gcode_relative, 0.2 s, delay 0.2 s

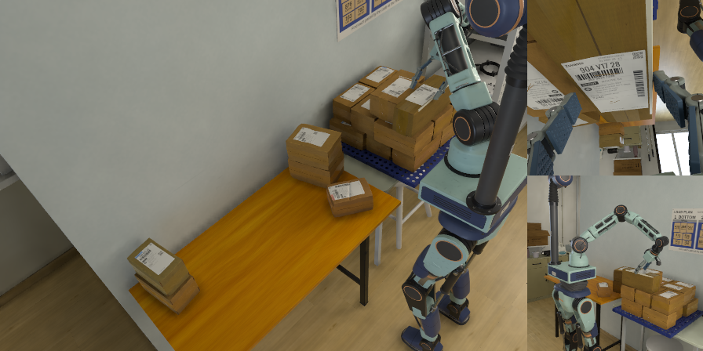R 360 -289 1059, 11 61 -78, -99 0 -14, 92. Base. Camera -332 1011 2027, 60 -41 -68, -67 -72 -16

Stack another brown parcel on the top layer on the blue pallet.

G91 G1 X-2.0 Y5.6 Z17.6 A-0.1 B-0.5 C1.5 S91.2
